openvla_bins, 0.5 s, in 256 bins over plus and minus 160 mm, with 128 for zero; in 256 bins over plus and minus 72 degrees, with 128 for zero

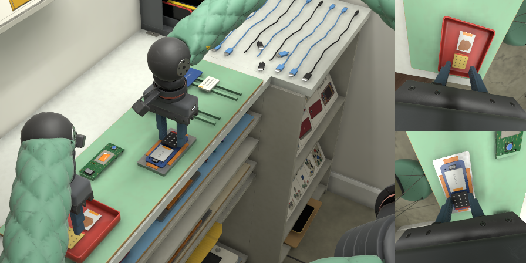R -56 12 1300, 0 75 66, -86 -33 38, 37. L -242 168 1088, 0 75 66, 86 33 -38, 43. Camera 901, 0 -75 -66

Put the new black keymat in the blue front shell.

128 131 131 128 128 128 67 128 128 128 128 128 128 100
